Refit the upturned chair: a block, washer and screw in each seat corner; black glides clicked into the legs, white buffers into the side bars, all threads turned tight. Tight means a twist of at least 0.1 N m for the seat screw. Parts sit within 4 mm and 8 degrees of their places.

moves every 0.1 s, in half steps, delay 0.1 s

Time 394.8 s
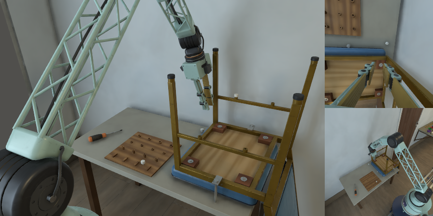C526 R543640550527596502560481578031e480481465

R455598566488492490500
R482602569487482498500
R503604568486476505500
R523600563487470512500
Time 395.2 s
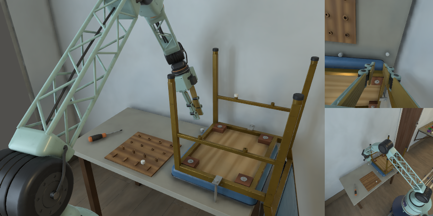C526 R535662564532594494551488585031e474500485

R534590558491468517500
R535566544497474514500
R527540529500482508500
R515516513503490506500
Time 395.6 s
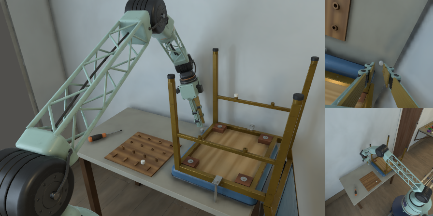C526 R540679575524597490535501594031e481525496

R508506503504496502500
hold
hold
R500498500
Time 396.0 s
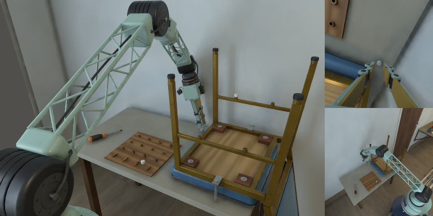C526 R542680576523597492532500595031e484528496

hold
hold
hold
hold
R500512500
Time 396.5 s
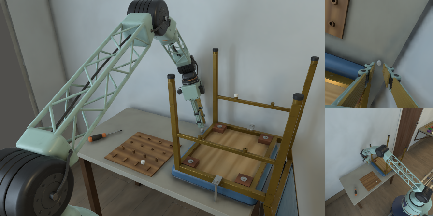C526 R542680576523597492532500595031e483527496

R500526500
R499536501
R499532501
R501522501
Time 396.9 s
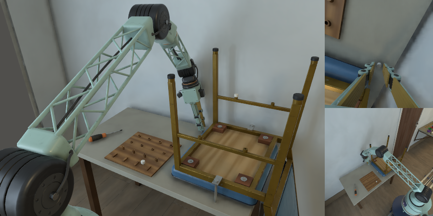C526 R542686576523597492532500595031e484531497

R500514500
R500506500
hold
hold
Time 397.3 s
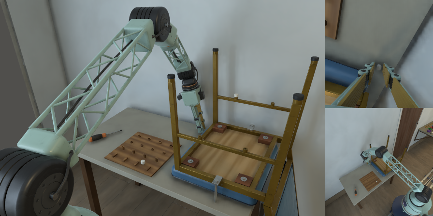C526 R542688576523597492532500595031e484533498

R500500500500500500469
hold
hold
hold
hold
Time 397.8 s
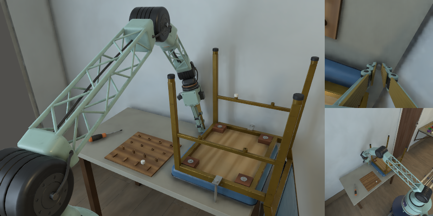C526 R542688576523597492532500595018e484533498

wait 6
R500502500
hold
hold
R500484500
R497464497500502500500
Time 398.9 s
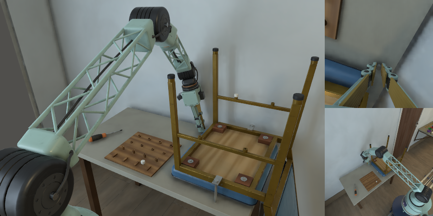C526 R542688576523597492532500595017e484533498

R491444487504516502500
R481442474508532500500
R471446459511548500500
R462454450514562501500
